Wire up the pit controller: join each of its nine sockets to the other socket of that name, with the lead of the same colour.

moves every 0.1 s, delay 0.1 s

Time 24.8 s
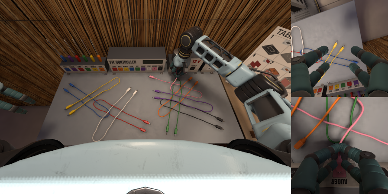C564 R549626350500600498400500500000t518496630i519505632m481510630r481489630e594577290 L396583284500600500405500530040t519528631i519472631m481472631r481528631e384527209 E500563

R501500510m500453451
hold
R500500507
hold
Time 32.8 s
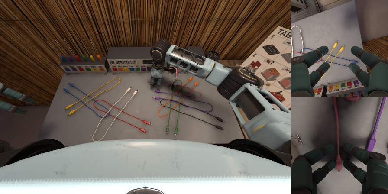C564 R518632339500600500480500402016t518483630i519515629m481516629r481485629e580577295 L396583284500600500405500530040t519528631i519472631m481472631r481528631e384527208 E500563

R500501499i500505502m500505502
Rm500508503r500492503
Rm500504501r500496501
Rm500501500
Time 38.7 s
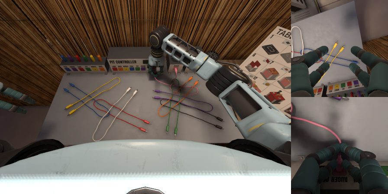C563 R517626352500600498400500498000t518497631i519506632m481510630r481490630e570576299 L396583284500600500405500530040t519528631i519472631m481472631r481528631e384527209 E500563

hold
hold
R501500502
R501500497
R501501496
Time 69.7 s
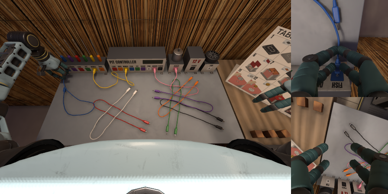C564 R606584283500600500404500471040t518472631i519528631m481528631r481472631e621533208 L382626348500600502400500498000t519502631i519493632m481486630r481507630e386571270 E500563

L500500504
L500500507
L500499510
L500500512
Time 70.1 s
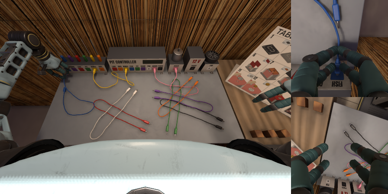C564 R606584283500600500404500471040t518472631i519528631m481528631r481472631e621533209 L382626349500600502400500498000t519502631i519493632m481486630r481507630e387571272 E500563

L501500513
L500500512
hold
L500500504
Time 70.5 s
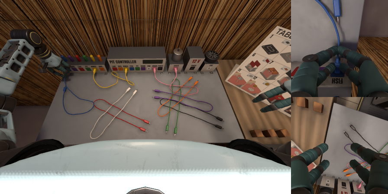C563 R606583283500600501404500471040t518472631i519528631m481528631r481472631e621533209 L382626352500600501400500498000t519502631i519493632m481486630r481506630e389571276 E500563

L500500500
L500500497
L500500496
L500500496501500500500
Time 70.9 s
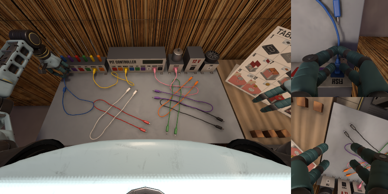C564 R606584283500600500404500471040t518472631i519528631m481528631r481472631e621533208 L382626350500600502400500498000t519502631i519493632m481486630r481507630e388571273 E500563

hold
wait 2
L501499497t500463467i500549444m500547455r500455452
L501498497t500475480i500540464m500539471r500464469
Lt500502495i500511490m500513493r500493493
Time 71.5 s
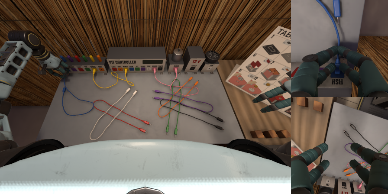C564 R606584283500600500404500471040t518472631i519528631m481528631r481472631e621533207 L382626350500600503400500497000t519502631i519493632m481486630r481507630e387571271 E500563

L500495497t500523500i500482499m500489501r500518501
L500486495t500526501i500476500m500485501r500522501
L500477491499500500500i500476502m500483502r500523502
L502479476499498500500t500508501i500488501m500491501r500511501
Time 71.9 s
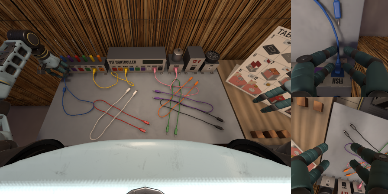C564 R606584283500600500404500471040t518472631i519528631m481528631r481472631e621533207 L382624349500600502400500498021t519520631i519483630m481480630r481519630e387570271 E500563

L504488460499495500500t500501500i500497500m500497500r500503500e477484463
L505501447499493500500m500501500r500499500
L505509444499492499500
L505512451498493499500r500499500
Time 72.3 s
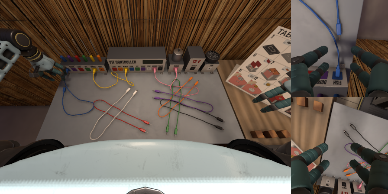C564 R606584283500600500404500471040t518472631i519528631m481528631r481472631e621533208 L383619337499600502400499493040t519528631i519472631m481471631r481529631e379565260 E500563

L505510463r500499500
L504507478498498499500
hold
hold
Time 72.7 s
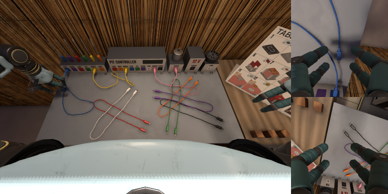C564 R606584283500600500404500471040t518472631i519528631m481528631r481472631e621533208 L384623324499600501401499486040t519528631i519472631m481472631r481529631e375556249 E500563

L500500498500500499500
hold
L500499499
L499500499
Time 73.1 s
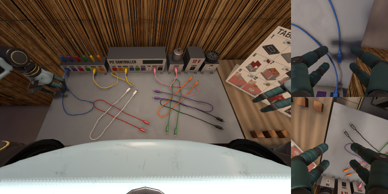C564 R606584283500600500404500471040t518472631i519528631m481528631r481472631e621533208 L384623323500600500401500486040t519528631i519472631m481472631r481528631e375555248 E500563

L496504498
L492509497
L490514496
L491516496500501500500
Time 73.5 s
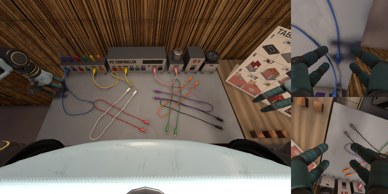C564 R606584283500600500404500471040t518472631i519528631m481528631r481472631e621533208 L383625322500600500401500486040t519528631i519472631m481472631r481528631e375556248 E500563

L494517497
L497515498
L499512498
L499508498
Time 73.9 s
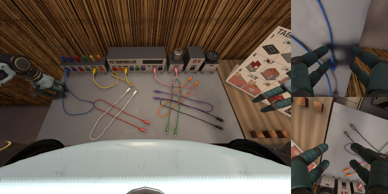C564 R606584283500600500404500471040t518472631i519528631m481528631r481472631e621533208 L381631322500600500401500487040t519528631i519472631m481472631r481528631e375557248 E500563

L500503499
hold
hold
hold
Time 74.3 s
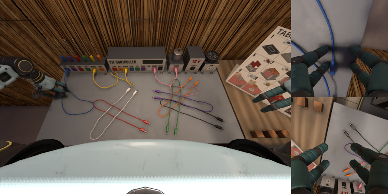C564 R606584283500600500404500471040t518472631i519528631m481528631r481472631e621533208 L380633322500600500401500487040t519528631i519472631m481472631r481528631e375558248 E500563

L501500499t500495500i500505500m500505500r500495500
L502500500
L503499500t500495500i500505500m500505500r500495500
L503499500t500495500i500505500m500506500r500495500
L504500500t500495500i500505500m500505500r500495500
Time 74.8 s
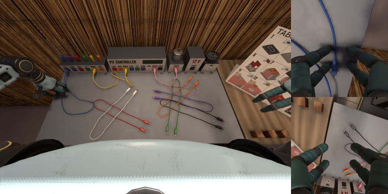C564 R606584283500600500404500471040t518472631i519528631m481528631r481472631e621533208 L381633322500600500401500487030t519522631i519477631m481477631r481523631e375558248 E500563

L504500499t500495500i500505500m500505500r500495500
L504500499t500495500i500505500m500505500r500495500
L503500499t500495500i500505500m500505500r500495500
L503500500t500495500i500505500m500505500r500495500
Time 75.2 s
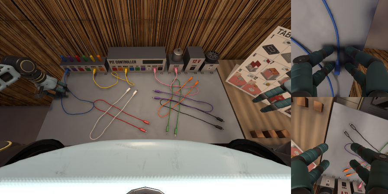C564 R606584283500600500404500471040t518472631i519528631m481528631r481472631e621533208 L382633322500600500401500487018t519516631i519482631m481482631r481518631e375558248 E500563

L503500500t500495500i500505500m500505500r500495500
L503500500t500495500i500505500m500505500r500495500
L503500500t500495500i500505500m500505500r500495500
Lt500495500i500505500m500501500r500499500
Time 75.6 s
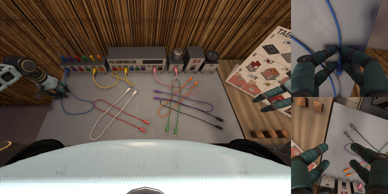C564 R606584283500600500404500471040t518472631i519528631m481528631r481472631e621533208 L383633322500600500401500487006t519510631i519488631m481487631r481513631e375558249 E500563

L502500499t500495500i500505500r500500499
L501500499t500495500i500505500m500500499r500500499
Lt500494500i500505500
Li500506500
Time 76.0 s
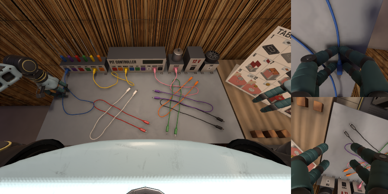C564 R606584283500600500404500471040t518472631i519528631m481528631r481472631e621533208 L384633322500600500401500487000t519506632i519492632m481487631r481514631e375558249 E500563

Lt500494499i500507499
Lt500495498i500505498m500502500r500498500
Lt500480488i500528483m500525487r500475487
Lt500467475i500544461m500542468r500458468
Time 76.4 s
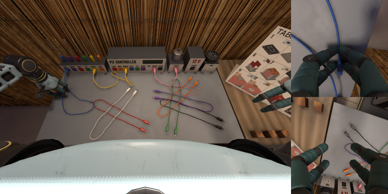C564 R606584283500600500404500471040t518472631i519528631m481528631r481472631e621533208 L384633322500600500401500487000t519505633i519492633m481488631r481513631e375559249 E500563

Lt500460464i500550442m500549450r500451450
Lt500461465m500548451
L500498499i500549443r500453452
L500488499
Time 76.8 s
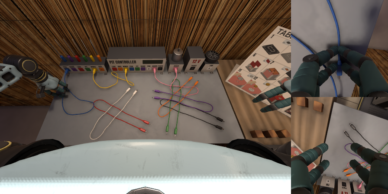C564 R606584283500600500404500471040t518472631i519528631m481528631r481472631e621533208 L384633322500600500401500487000t519502631i519494632m481490630r481510630e375559249 E500563

L501474499
L507460500
L517454502500501500500
L536464505500502500500
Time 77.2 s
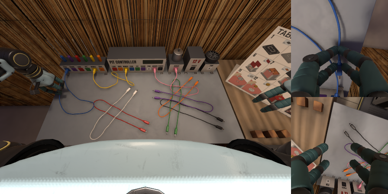C564 R606583283500600500404500471040t518472631i519528631m481528631r481472631e621533208 L386623322500600500401500487000t519502631i519494632m481490630r481510630e375556248 E500563

L552480508500502500500
L562493509500502500500
L566498510500502500500
L566499510500503500500
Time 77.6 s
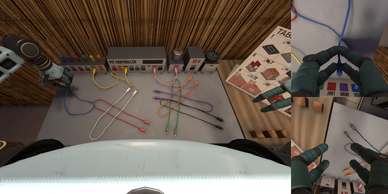C564 R606584283500600500404500471040t518472631i519528631m481528631r481472631e621533208 L404616325499600500401499490000t519502631i519494632m481490630r481510630e376560252 E500563

L566500509500503499500
L566500509500503499500e525525538
L566500509500503499500
L566499509501503500500
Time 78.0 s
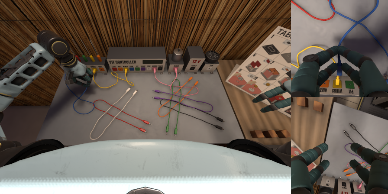C564 R606584283500600500404500471040t518472631i519528631m481528631r481472631e621533208 L428616329499600500400499493000t519502631i519494632m481490630r481510630e384572265 E500563

L566499509501503499500e535514539
Re501503501 L565499510501503499500e535506539
L565499510500503499500e536497539
L564500510e540497537
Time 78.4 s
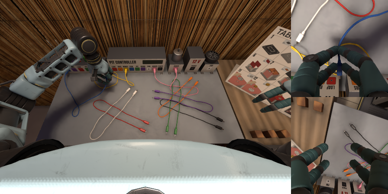C564 R606584283500600500404500471040t518472631i519528631m481528631r481472631e621533208 L453616332500600500400500497000t519502631i519494632m481490630r481510630e396577280 E500563

L563502510500502499500
L558510515501502499500
L549518520
L531525521
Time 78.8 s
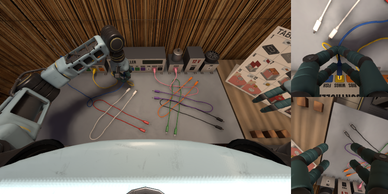C564 R605584283500600500404500471040t518472631i519528631m481528631r481472631e621533208 L475618337499600500400499500000t519502631i519494632m481490630r481510630e412577292 E500563

L513525519
L502517511
L498508505
hold
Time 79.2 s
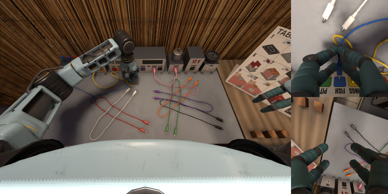C564 R605584283500600500404500471040t518472631i519528631m481528631r481472631e620533208 L481626343500600500400500500000t519502631i519494632m481490630r481510630e422579295 E500563

hold
hold
hold
hold
hold
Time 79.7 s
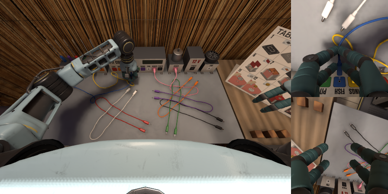C564 R605584283499600500404500471040t518472631i519528631m481528631r481472631e621533208 L481626343500600500400500500000t519502631i519494632m481490630r481510630e421579295 E500563

L498500499
hold
hold
hold
hold
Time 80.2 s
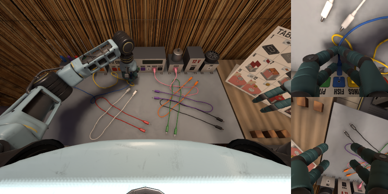C564 R605584283499600500404500471040t518472631i519528631m481528631r481472631e621533208 L481626343500600500400500500000t519502631i519494632m481490630r481510630e421579295 E500563

L500500502498501500500
L500500505497502500500
L500500507
L499499507499501500500
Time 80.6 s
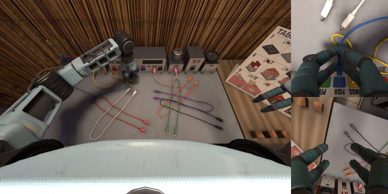C564 R605584283500600500404500471040t518472631i519528631m481528631r481472631e621533208 L481626344500600498400500501000t519502631i519494632m481490630r481510630e423579296 E500563

L499499506
L499499505
L499500503
hold
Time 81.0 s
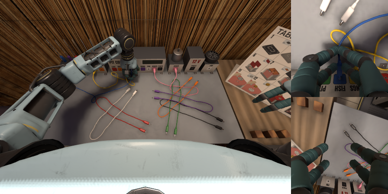C564 R605584283500600500404500471040t518472631i519528631m481528631r481472631e621533208 L481626347500600497400500502000t519502631i519494632m481490630r481510630e425578297 E500563

hold
hold
L499499502
L499499504
L499499507
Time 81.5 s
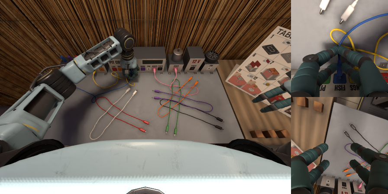C564 R605584283500600500404500471040t518472631i519528631m481528631r481472631e621533208 L481626347500600497400500502000t519502631i519494632m481490630r481510630e425578297 E500563

L499500510
L499500511
L499500512
L499500511
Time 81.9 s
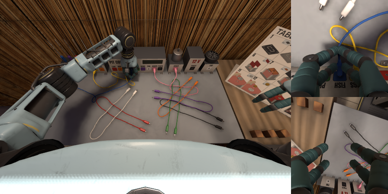C564 R605584283500600500404500471040t518472631i519528631m481528631r481472631e621533209 L481626350500600497400500502000t519502631i519494632m481490630r481510630e427577299 E500563

hold
L499500504
L499500500
L499500498
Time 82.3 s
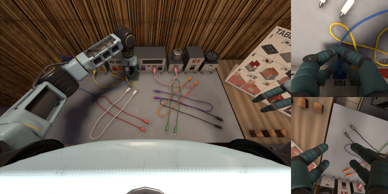C563 R606584283500600501404500471040t518472631i519528631m481528631r481472631e621533209 L481626352500600497400500502000t519502631i519494632m481490630r481510630e428577300 E500563

L499500496
L499500496
hold
hold
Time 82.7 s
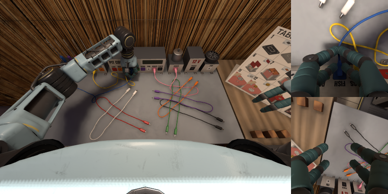C564 R606584283499600500404500471040t518472631i519528631m481528631r481472631e621533208 L481626349500600497400500502000t519502631i519494632m481490630r481510630e426577297 E500563

Lt500463467i500549444m500547452r500453453
L500499497t500475480i500540464m500538469r500462470
L500498497t500502495i500511490m500510493r500490493
L499496497t500523500i500482499m500485501r500514501
